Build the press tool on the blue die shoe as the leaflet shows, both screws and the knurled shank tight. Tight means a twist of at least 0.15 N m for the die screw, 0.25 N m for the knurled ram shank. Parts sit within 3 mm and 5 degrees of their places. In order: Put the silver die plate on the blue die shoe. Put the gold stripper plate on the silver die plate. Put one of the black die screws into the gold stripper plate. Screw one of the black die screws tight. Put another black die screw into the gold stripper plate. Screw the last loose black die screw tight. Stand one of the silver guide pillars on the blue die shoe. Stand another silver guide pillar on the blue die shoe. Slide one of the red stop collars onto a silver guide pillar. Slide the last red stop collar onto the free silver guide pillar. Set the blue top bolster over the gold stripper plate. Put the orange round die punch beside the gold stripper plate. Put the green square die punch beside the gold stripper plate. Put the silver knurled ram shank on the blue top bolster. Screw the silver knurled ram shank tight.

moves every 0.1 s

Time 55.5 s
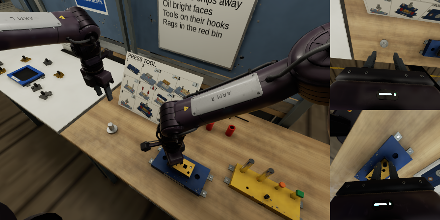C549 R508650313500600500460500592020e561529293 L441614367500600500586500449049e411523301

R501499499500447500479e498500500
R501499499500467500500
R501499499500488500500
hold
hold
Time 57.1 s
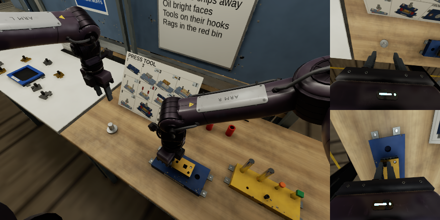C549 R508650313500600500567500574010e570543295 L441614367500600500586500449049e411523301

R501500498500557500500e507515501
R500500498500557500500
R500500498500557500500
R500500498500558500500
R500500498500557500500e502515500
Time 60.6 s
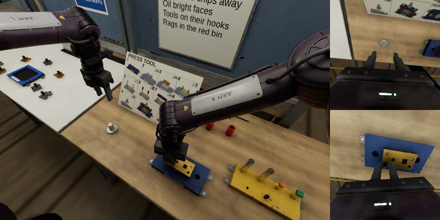C549 R508650313501600500598499480020e562532294 L441614367500600500586500449049e411523301

R501499499500443501500e495495499
R501499499500443501500e501500500
R501500499500443500500e501503501
R501500498501443500500e499503501
R500499498500443500500e500502501
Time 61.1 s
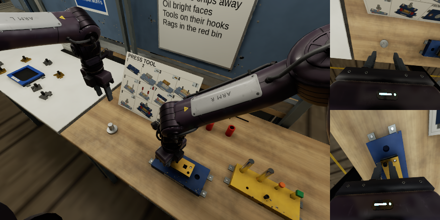C549 R508651313500600500563500578020e561530294 L441614367500600500586500449049e411523301

R501499499500443500500e499501500
R501499499500443501500e500502500
R501499499500443500500e499500500
R501499499500443500500e499502501
R500500499500443500500e499502501
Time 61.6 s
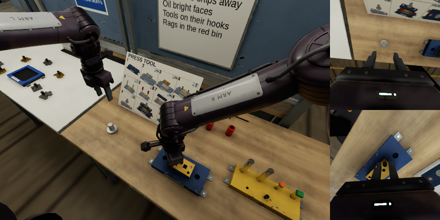C549 R508650313500600500460500592020e561530294 L441614367500600500586500449049e411523301

R500500498500447500480e501504501
R501499498500467500500
R501499499500489500500
hold
hold
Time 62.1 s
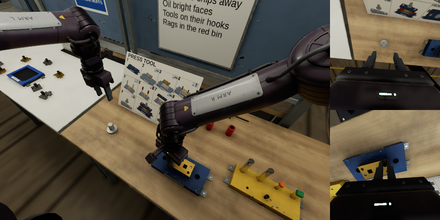C548 R508650313500600500427500569010e561530294 L441614368500600500586500449049e411523301

hold
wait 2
R500500499500524501500
R500500499500548501500
R500500499500557500500
R500500499500558500500
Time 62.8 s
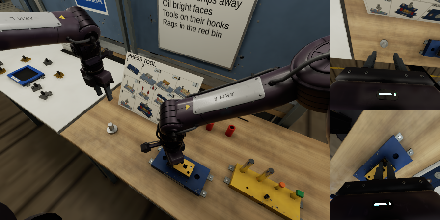C549 R508650313500600500476501597010e565535295 L441614368500600500586500449049e410523301

R500500499501558500500
R500500499501557500500
R500500498500557501500
R500500498500558501500
R500500498500558501500
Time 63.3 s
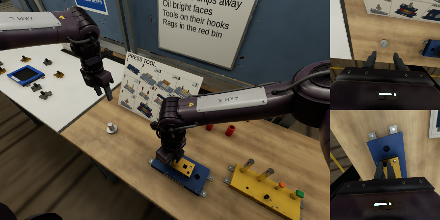C549 R508650313500600500575500566010e571546296 L440614367500600500586500449049e410523301

R500500498500558500500
R500500498500557500500e504517500
R500500498500557500500
R500500498500558500500e500505500
R500500498500558500500
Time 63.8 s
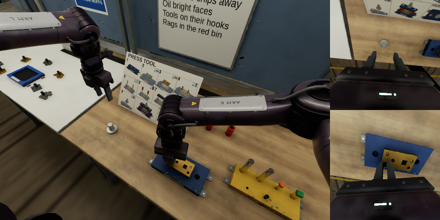C549 R508650313500600500597500474010e574554295 L440614367500600500586500449049e410523301

R500500498500557500500e498500501
R500500498500557501500e499498501
R500500498500557500500e499498500
R500500498500557500500e498503501
R500500498500557500500e498502501
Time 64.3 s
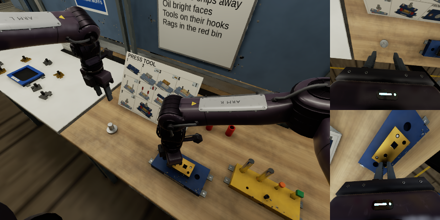C549 R508650313500600500522500402010e574553295 L440614367500600500586500449049e410523301

R500500498500557500500e499503500
R500500498500557500500e499501500
R500500499500558501500e499499501
R500500499501558501500e501501500
R500500499501553500510
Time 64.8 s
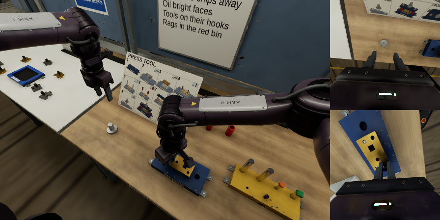C549 R508650313500600500417500445010e574554295 L440614367500600500586500449049e410523301

R500500499500533500500
hold
R500500499500502501500
hold
hold
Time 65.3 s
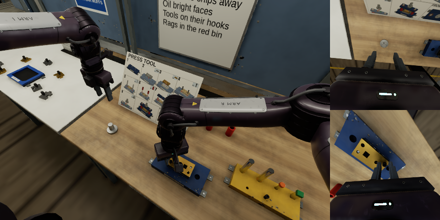C549 R508651313500600500404500472020e575556295 L441614367500600500586500449049e411523301

R501499498500495500500
R501499498500475500500
R501499499500454500500e494487502
R501499499500445500500
R501499499501443500500e492483501
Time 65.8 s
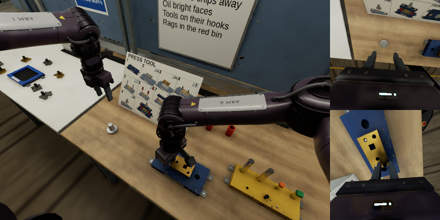C549 R508651313500600499436500424020e573552296 L441614367500600500586500449049e410523301

R501499499501443500500
R501499499500443500500e492481500
R501499499500443500500
R501499499500443500500
R500499498500443500500e489482499
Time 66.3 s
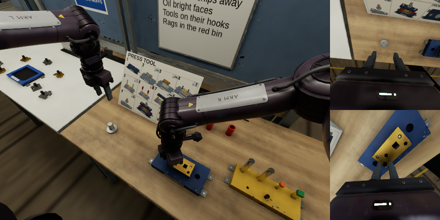C549 R508650313500600500538500407020e569541295 L441613367500600500586500449049e411523301

R500499498500443500500
R501499499500443500500
R501500499500443500500e486482497
R501499499500443501500
R501499499500443500500e492490498
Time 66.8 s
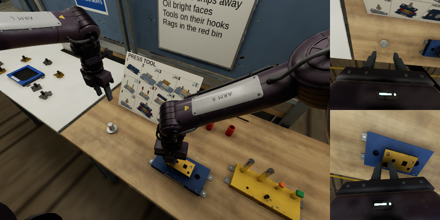C549 R508650313500600500600500491020e562531294 L441614367500600500586500449049e411523301

R501499499500443500500e496498500
R500499499500443500500e497499500
R501500499500443501500e498500500
R501500499500442501500e500501500
R501499499500443500500e501503501
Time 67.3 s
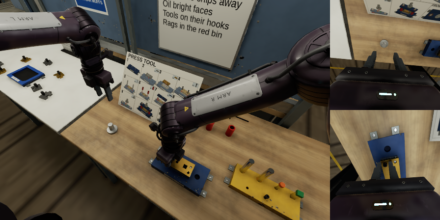C549 R508651313500600500554500584020e561530294 L441614367500600500586500449049e411523301

R501499498501443500500e499500500
R500499498500443500500e499500500
R500499499500443500500e499503501
R501500499500443500500e500503501
R501500499500447500480e499500500
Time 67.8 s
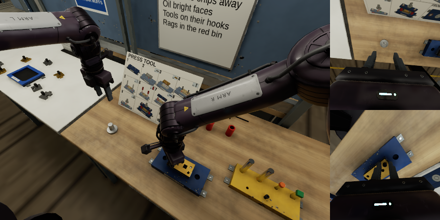C549 R508651313500600500450500587020e561530294 L441614368500600500586500449049e411523301

R501500498500467500500
R501499499500489500500
R501499499500498500500
hold
hold
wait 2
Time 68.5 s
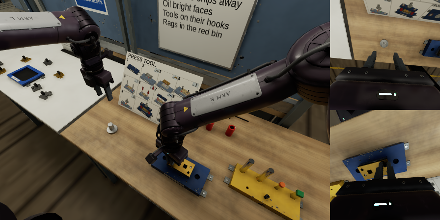C548 R508651313500600500427500568010e560529294 L441614368500600500586500449049e411523301

R501499499500525500500
R501499499500549500500
R501499499500556500500
R501499499500557500500
R501499499500557500500
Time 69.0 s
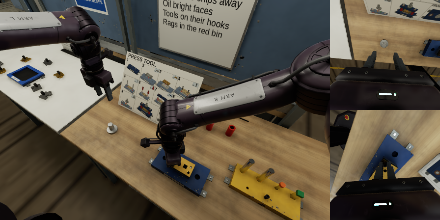C549 R508651313500600500498500600010e566537295 L441614367500600500586500449049e411523301

R501499499500557500500
R501499498500557500500
R501499498500557500500
R501499498500557500500
R501499498500557500500
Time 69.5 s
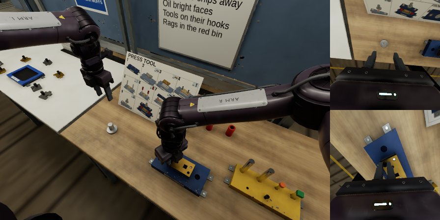C549 R508651313500600500588500548010e572548295 L441614367500600500586500449049e411523301

R500499498500557500500e504516500
R500499498500557500500
R500499497500557500500e501510500
R500499497500557500500e498503501
R500499498500557500500e497501501
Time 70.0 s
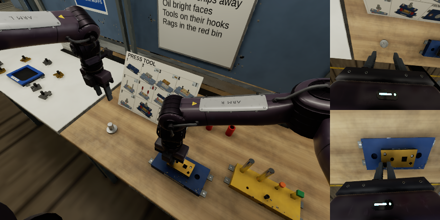C549 R508650313500600500588500453010e574554295 L440614367500600500586500449049e410523301

R500499498500556500500e499501500
R499499498500557500500e498497500
R499499498500557500500e499502500
R499499498500557500500e499502500
R499499498500557501500e500501500
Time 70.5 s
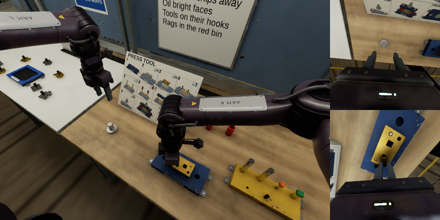C549 R508650313501600500500500400010e574554295 L440614367500600500586500449049e410523301

R499499499500557501500e498498501
R499499499500557501500e498502501
R499499499500557500500e499501500
R499499499500553500510e499502500
R500499499501533500500
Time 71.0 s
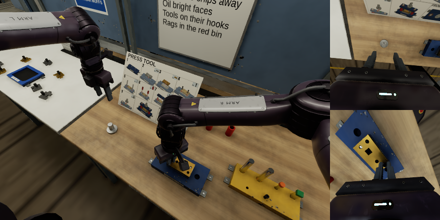C549 R508651313501600499408500462010e574555295 L440614367500600500586500449049e410523301

hold
hold
R500499499500500501500
hold
R501500499500496500500
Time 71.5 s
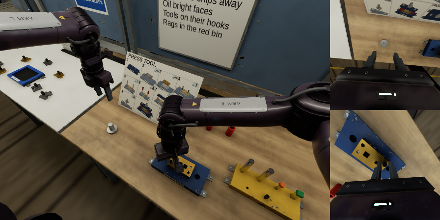C549 R508651313500600500404500471020e575555295 L441614367500600500586500449049e411523301

R501500499500476500500
R501499499500454500500e494485502
R500499499500444500500
R500499499501443500500
R501499498500443500500e492484501
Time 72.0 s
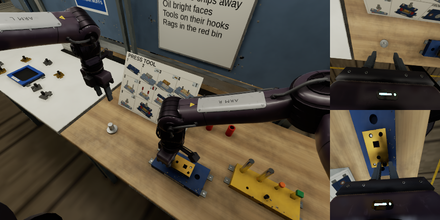C549 R508651313500600500454500411020e572549296 L441614367500600500586500449049e411523301

R501499498500443500500
R501499499500443500500e490483500
R501500498500443500500
R501499499500443501500e489481498
R501499499500443500500
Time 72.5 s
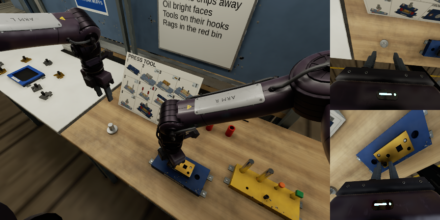C549 R508651313500600500557500418020e567539295 L441615367500600500586500449049e411523301

R501499499500443500500
R500499499500443500500
R501499499500442501500
R501499499500443501500e492489497
R501499499500443500500e497497499
